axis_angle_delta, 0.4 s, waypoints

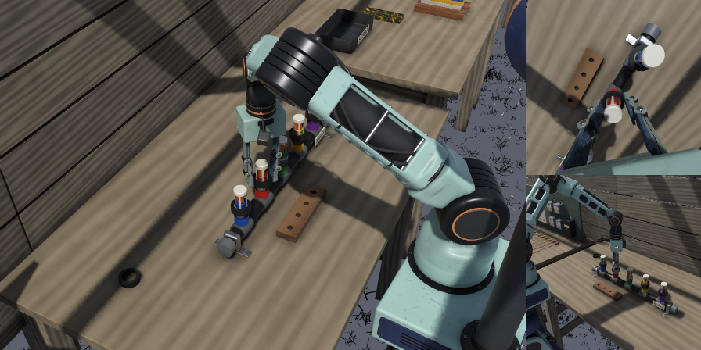R 496 -104 110, 1 0 -100, 62 78 0, 44. Base. Camera -74 765 1004, 41 -63 -65, -84 -54 -1

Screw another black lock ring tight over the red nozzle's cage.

position: -0.1 -0.1 0.0; rotation: -0.03 0.02 -1.00 1.6; gripper: 5.4
base: 0.0 0.0 0.0
